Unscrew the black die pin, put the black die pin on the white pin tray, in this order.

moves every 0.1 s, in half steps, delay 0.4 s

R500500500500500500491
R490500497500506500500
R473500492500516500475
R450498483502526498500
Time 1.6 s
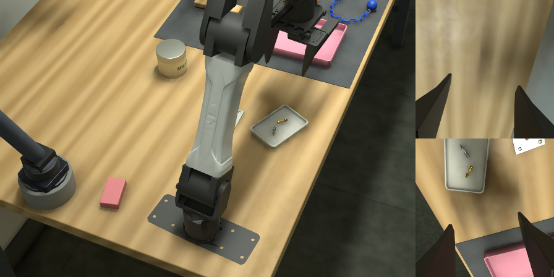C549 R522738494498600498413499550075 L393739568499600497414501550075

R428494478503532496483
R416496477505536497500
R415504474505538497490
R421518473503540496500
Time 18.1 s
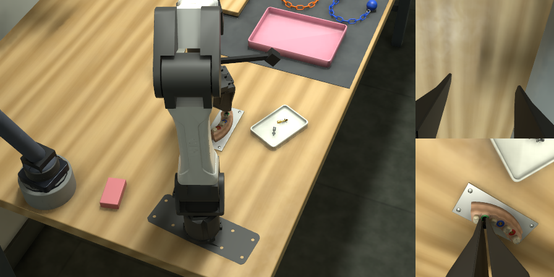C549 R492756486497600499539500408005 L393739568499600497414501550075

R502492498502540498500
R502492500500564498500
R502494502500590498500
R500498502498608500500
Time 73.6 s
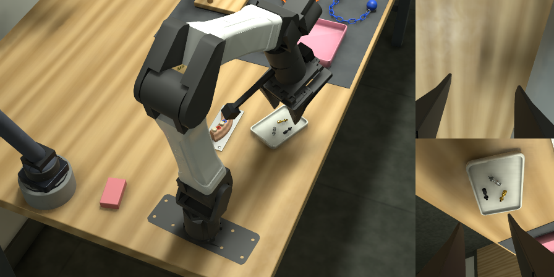C549 R521746474527593525432500574053 L393739568499600497414501550075

hold
hold
hold
hold
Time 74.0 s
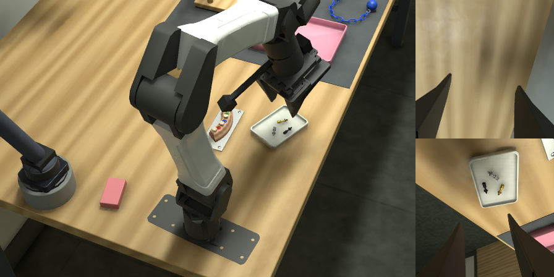C549 R520742473526593524432500573053 L393739568499600497414501550075

hold
hold
hold
hold
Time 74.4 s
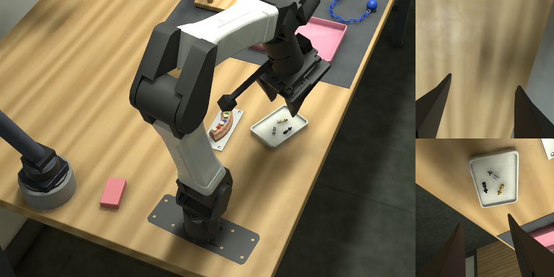C549 R520742473526593525432500573053 L393739568499600497414501550075

hold
hold
hold
hold
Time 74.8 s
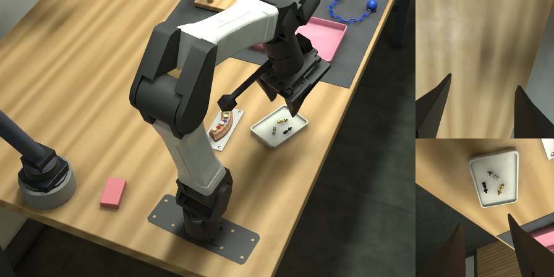C549 R520742473526593525432500573053 L393739568499600497414501550075

done
